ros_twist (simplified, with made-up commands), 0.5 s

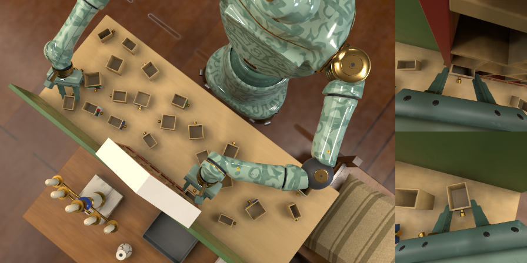R 660 -459 21, 50 29 -82, 50 -87 0, 41. L 652 123 119, 55 0 -83, 1 -100 1, 54. Base. Camera 569 84 1335, -8 -6 -100, -62 79 0

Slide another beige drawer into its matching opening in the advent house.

right_twist: {linear: {x: 0.000, y: 0.001, z: 0.080}, angular: {x: 0.01, y: 0.00, z: 0.00}}
right_gripper: {position: 0.031}
left_twist: {linear: {x: -0.042, y: 0.000, z: 0.001}, angular: {x: 0.00, y: 0.00, z: 0.00}}
left_gripper: {position: 0.054}
cmd_vel: {linear: {x: 0.000, y: 0.000}, angular: {z: 0.000}}
